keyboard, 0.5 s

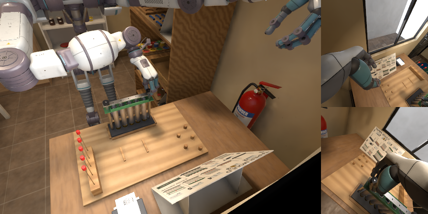R -38 557 680, 0 100 -1, 60 -1 -80, 23, tips 22 36 153, 34 79 154, 9 79 155. L 370 210 536, -53 85 4, -21 -18 96, 42, tips 22 -27 153, 30 -89 155, 6 -89 154. Base. Camera 807, 3 71 71, 100 -4 0

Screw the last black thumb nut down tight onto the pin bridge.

R> a1 f1 q48 z12 thumb -1 -7 0 index 0 5 0 middle 0 7 -1
